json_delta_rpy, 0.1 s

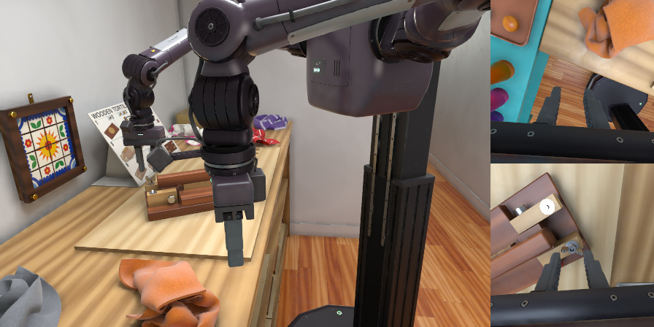R 564 -276 950, 0 0 -100, 90 -44 0, 31. L 495 333 1010, 0 0 -100, -23 -97 0, 31. Base. Camera 614 736 1279, -31 -89 -32, -94 34 -4

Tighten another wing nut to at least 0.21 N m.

{"right": {"rotation": {"roll": 0.0, "pitch": 0.0, "yaw": 11.9}}}
